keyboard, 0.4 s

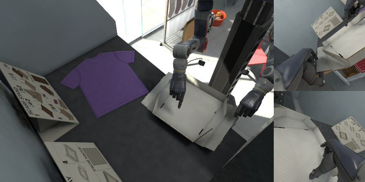R 181 898 590, -2 100 -8, -11 -8 -99, 71, tips 15 -12 123, 15 105 124, 6 44 75, -10 40 66, -21 39 59. L 450 903 485, -26 93 -27, 66 38 65, 29, tips 16 -16 107, 16 -78 107, 6 -44 74, -10 -40 66, -21 -39 60. Base. Camera 1738, -3 82 58, 100 4 0

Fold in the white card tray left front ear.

R> a9 r15 w13 k2 e3 x1 L> a8 r24 w2 i1 l1 x1
